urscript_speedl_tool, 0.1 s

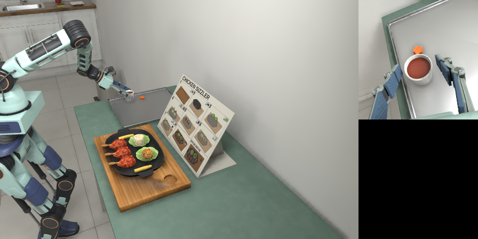R -305 753 1505, 75 62 21, 27 0 -96, 76. Base. Camera 807, 0 53 85, 100 1 0

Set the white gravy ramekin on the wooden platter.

speedl(in_tool([0.000, 0.000, 0.000, 0.03, -0.08, 0.03]), a=5)
rq_move(164)
set_base([0.000, 0.000, 0.00])
